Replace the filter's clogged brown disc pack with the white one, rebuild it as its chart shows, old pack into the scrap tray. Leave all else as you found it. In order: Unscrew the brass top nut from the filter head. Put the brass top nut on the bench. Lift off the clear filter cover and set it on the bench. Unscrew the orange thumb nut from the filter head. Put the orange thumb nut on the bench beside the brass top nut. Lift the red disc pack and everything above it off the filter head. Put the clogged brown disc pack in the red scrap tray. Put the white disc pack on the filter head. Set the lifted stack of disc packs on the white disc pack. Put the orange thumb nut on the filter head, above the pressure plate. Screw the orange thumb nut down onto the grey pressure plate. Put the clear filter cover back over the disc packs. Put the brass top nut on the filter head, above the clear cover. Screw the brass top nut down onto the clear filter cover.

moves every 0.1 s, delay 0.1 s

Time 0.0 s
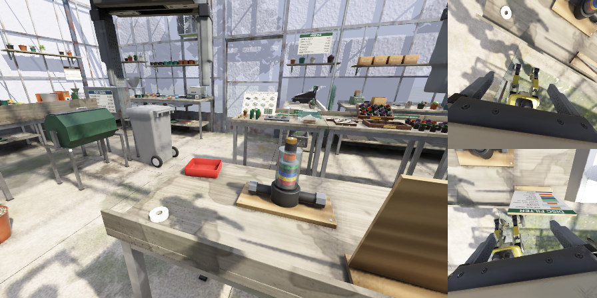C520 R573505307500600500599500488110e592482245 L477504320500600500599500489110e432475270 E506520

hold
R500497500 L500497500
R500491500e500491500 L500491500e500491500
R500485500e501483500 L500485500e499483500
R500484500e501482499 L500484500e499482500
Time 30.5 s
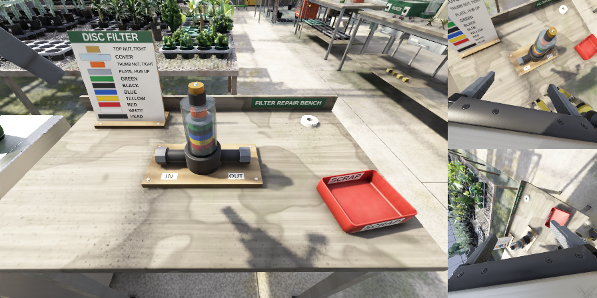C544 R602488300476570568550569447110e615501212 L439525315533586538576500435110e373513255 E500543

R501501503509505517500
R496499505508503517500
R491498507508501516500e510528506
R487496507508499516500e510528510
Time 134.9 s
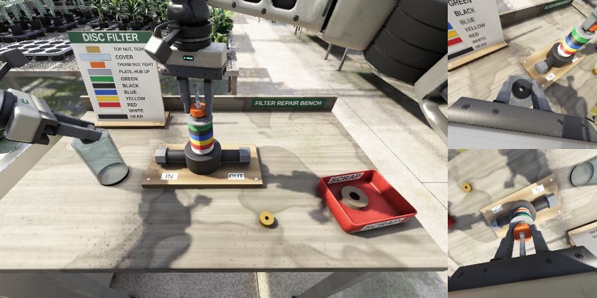C544 R484558339500600500405500530035e548512305 L427567335550571550570500429035e367534243 E500543

R500500500500555500500e500492497
R500500500499555499500
R500500500499555500500
R500500500500555500500e499494498
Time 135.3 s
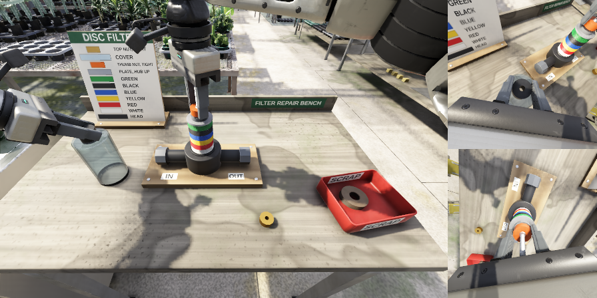C544 R484558340500600500458500591035e547509304 L427567335550571550570500429035e367534243 E500543

R501500500499555500500
R500500500499555500500e498493497
R500500500499555500500
R500500500499555500500
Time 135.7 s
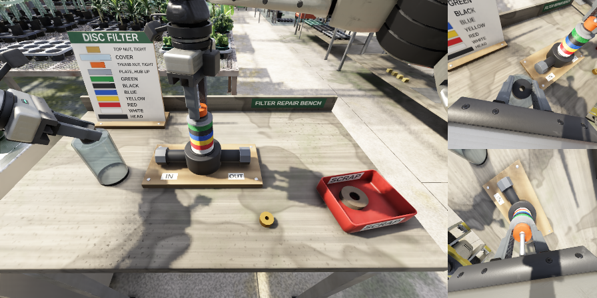C544 R484558340500600500540500592035e547507303 L427567335550571550570500429035e367534243 E500543

R500500500499555500500e498492496
R500500500499555500500
R500500500499555500500
R500500500500554500500e498492496
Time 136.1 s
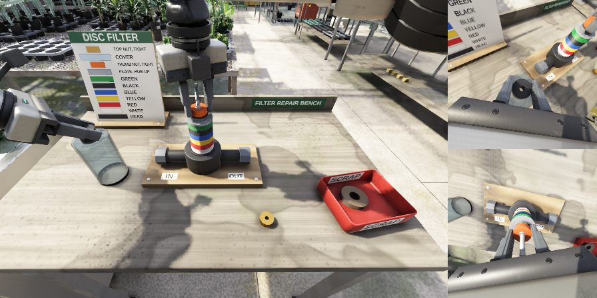C544 R484558340500600500595500532035e546504302 L427567335550571550570500429035e367534243 E500543

R500500500500554500500
R500500500500555500500e497490495
R500500500500555500500
R500500500500555500500e497491494
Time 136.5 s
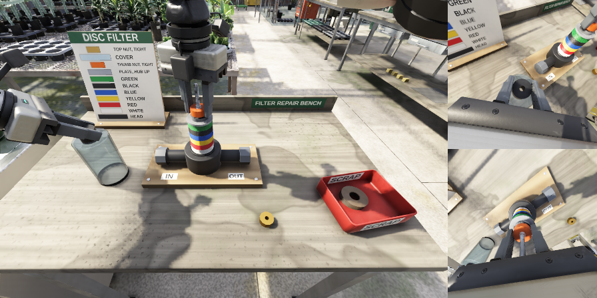C544 R484558340500600500587500451035e545500300 L427567335550571550570500429035e367534243 E500543

R500500500500555500500
R500500500500555500500e496491493
R500500500500551500500
R500500500500531500500
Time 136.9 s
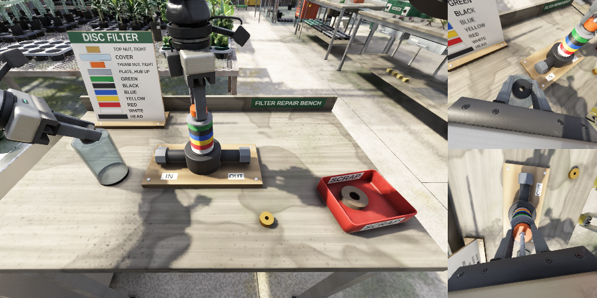C544 R484558340500600500522500402035e543496298 L427567335550571550570500429035e367534243 E500543

R500500500500511500500
hold
hold
R500500500500476500510e502502502
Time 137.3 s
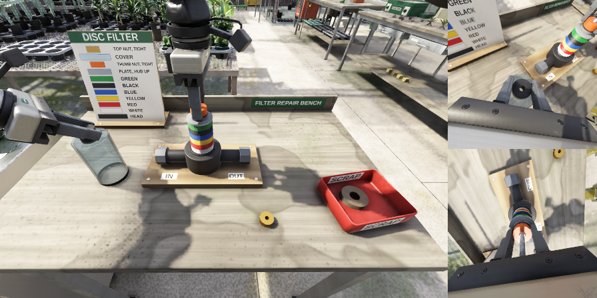C544 R484558340500600500493500400035e542495297 L427567335550571550570500429035e367534243 E500543

R500500500500453500500
R500500500500446500500
R500501500500445500500e504508505
R500500500500445500500
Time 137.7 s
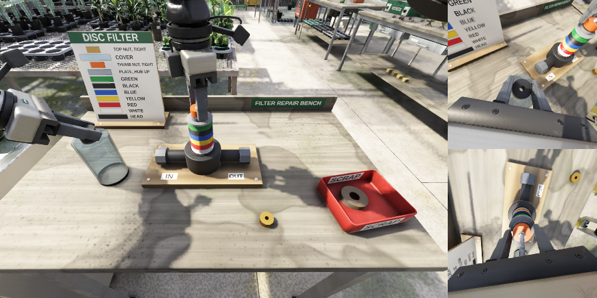C544 R484558339500600500547500412045e544498299 L427567335550571550570500429035e367534243 E500543

R500500500500445500500
R500500501500446500500e503508505
R500500501500446500500
R499500500500445500500e502507503
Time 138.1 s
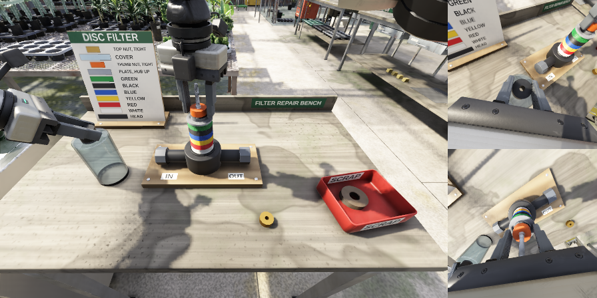C544 R485558339500600500597500476045e545502301 L427567335550571550570500429035e367534243 E500543

R500501500500445500500
R500500500500445500500e501506503
R500501500500445500500
R500500501500446500500
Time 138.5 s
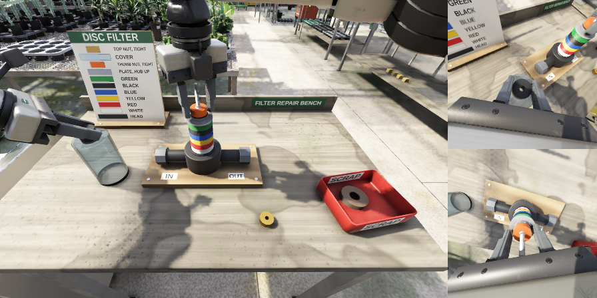C544 R484558339500600500583500556045e547505302 L427567335550571550570500429035e367534243 E500543

R500500501500446500500e500506503
R500500500500445500500
R499500500500445500500
R500501500500445500500e500505502
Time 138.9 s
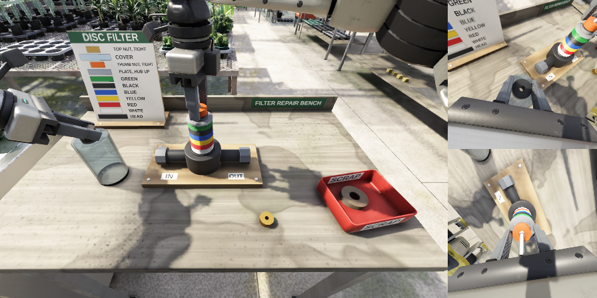C544 R485558340500600500514500599045e547508304 L427567335550571550570500429035e367534243 E500543

R500500500500445500500
R500500500501445500500
R499501500500446500500e501504501
R500500500500446500500
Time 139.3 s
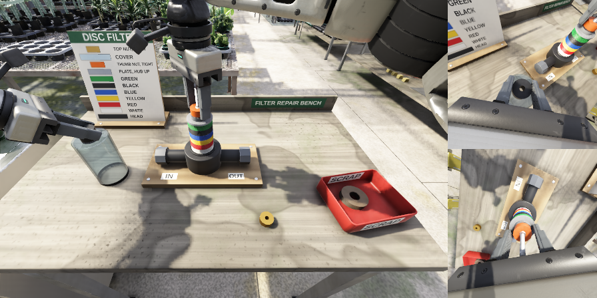C544 R484558339500600500435500576045e548511305 L427567335550571550570500429035e367534243 E500543

R499500500500445500500
R500501501500445500500e501505501
R500500500500445500500
R500500500500445500500
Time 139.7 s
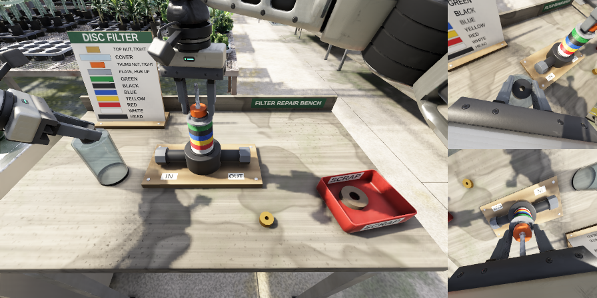C544 R484558339500600500400500503045e547513306 L427567335550571550570500429035e367534243 E500543

R500500500500453500480
R499500501500492500500e500498499
R499500500500533500500
R500500501500552500500
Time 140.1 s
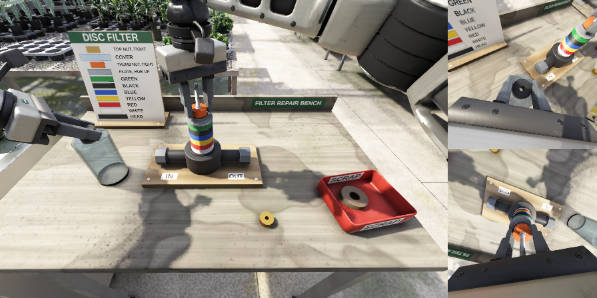C544 R484558339500600500413500452035e547514306 L427567335550571550570500429035e367534243 E500543

R500500501500555500500e500494498
R500500501500555500500
R500500501500555500500
R500500501500555500500e500494498
